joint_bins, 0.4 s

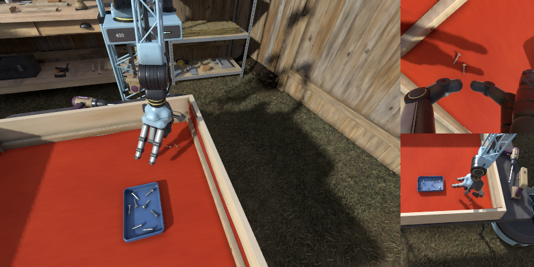R joints -12 48 -8 119 -160 -13 -155, 610 49 763, 2 -2 -100, 79 -61 3, 15, tips 0 -22 158, 30 120 161, 0 16 159, -30 120 161. Torso joints 537. Camera 1181 38 1337, -69 21 -70, 26 96 2

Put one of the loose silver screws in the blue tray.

128 130 129 128 128 129 128 25 128 129 128 128 129 128 128 128 128 128 129 128 128
